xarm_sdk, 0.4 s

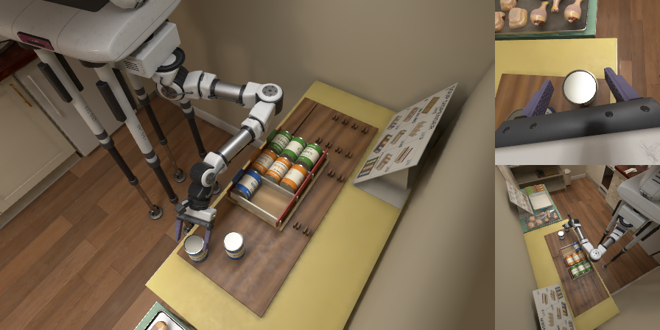R 542 -459 137, 5 -70 -71, -100 -7 0, 86. Base. Camera 905 -682 1093, -28 48 -83, 91 42 -6
arm.set_servo_cartesian([542.3, -459.3, 136.9, 179.8, -44.8, -85.6])
arm.set_gripper_position(663)
base.move(0.0, 0.0, 0.0)

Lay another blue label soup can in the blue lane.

arm.set_servo_cartesian([542.5, -456.3, 108.6, 180.4, -45.3, -86.0])
